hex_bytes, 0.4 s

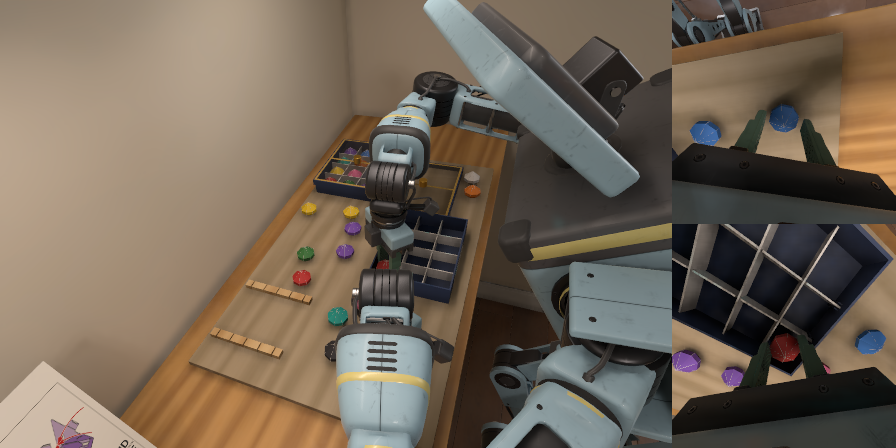R 55 637 609, -1 100 0, 40 0 -92, 38. L 33 651 365, 1 100 0, -70 1 -71, 49. Base. Camera 693, -6 65 76, 100 9 0

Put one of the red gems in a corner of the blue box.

80080180E800800800AA48018048348008008008DE800800800
